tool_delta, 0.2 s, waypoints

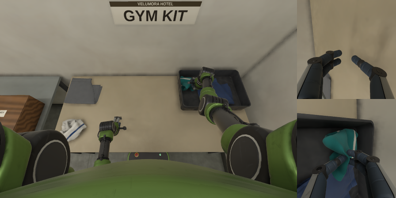R 369 899 584, -6 83 56, 0 -56 83, 0, tips 0 -8 144, 12 9 146, -12 7 145. L -228 956 272, 7 74 67, 0 67 -74, 24, tips 0 21 145, 12 -20 146, -12 -20 146. Base. Head 0 64. Camera 1028, 0 90 44, 100 0 0

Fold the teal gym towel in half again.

R500479503503501500500t500528482i500478488m500478488 L500500500500500500499t500500500i500500500m500500500
